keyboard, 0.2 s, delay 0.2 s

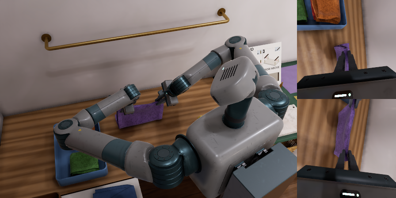R 52 1132 1036, -40 85 34, -23 -45 86, 12. L -146 1134 984, -25 88 40, -23 -45 86, 12. Base. Camera 2099, 0 73 68, 100 0 0

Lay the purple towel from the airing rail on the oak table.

R> d4 f17 s17 i1 x4 L> d4 f17 s17 i1 x3
